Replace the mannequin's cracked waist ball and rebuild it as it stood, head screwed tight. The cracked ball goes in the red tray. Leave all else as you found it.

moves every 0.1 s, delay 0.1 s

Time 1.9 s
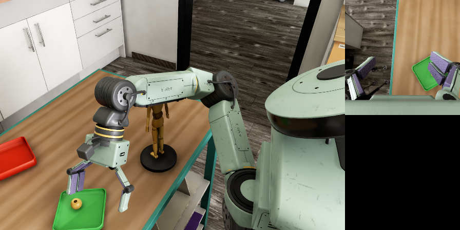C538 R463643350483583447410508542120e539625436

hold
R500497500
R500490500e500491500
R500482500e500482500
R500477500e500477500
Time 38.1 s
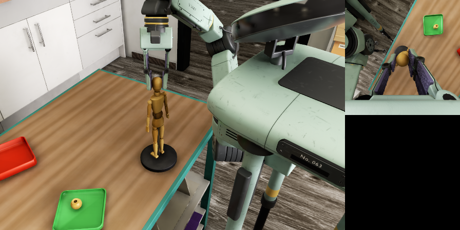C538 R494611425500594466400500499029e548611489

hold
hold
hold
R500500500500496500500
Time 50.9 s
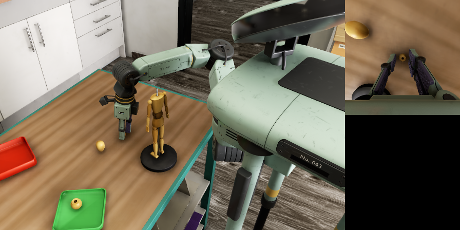C538 R461681453488599501511501599031e547626496

R510463509502501505540
R516460519502502510540
R521463528503502514540
R523468533504502516540
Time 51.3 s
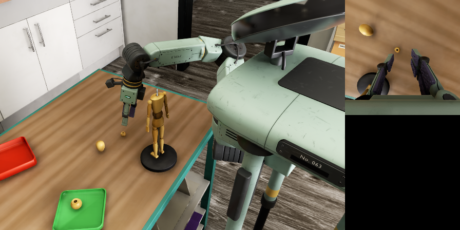C538 R466666459477597504513499599047e557623495

R523471535504502517540e557527496
R523472535504502518540
R523471536504502518537
R524471536504502518500
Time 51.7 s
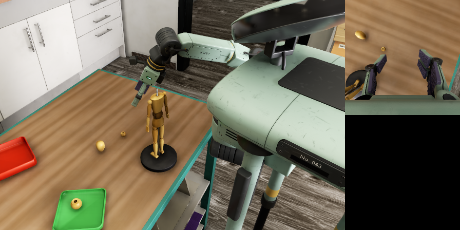C538 R477652476450586511517497598087e587637492

R523472535504502517500
R523471536504502518500
R523471535503502518500
R523472534503501518500
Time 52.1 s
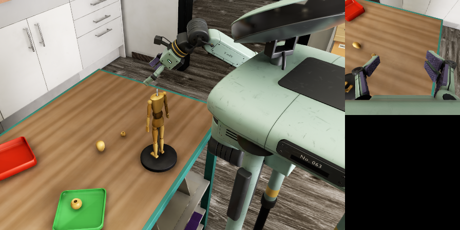C538 R486640489431571516520497598106e599649487

R521474531503501516500
R518477527503502514500
R512484519502501510500
R508490512501501506500
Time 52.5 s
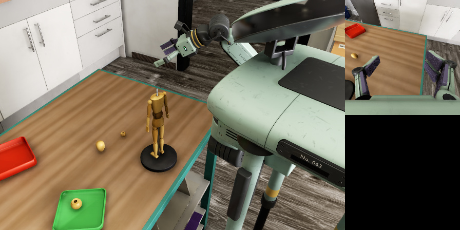C538 R495630502418553520522498597106e605663482

R504495507
R501498502500500501500
hold
hold
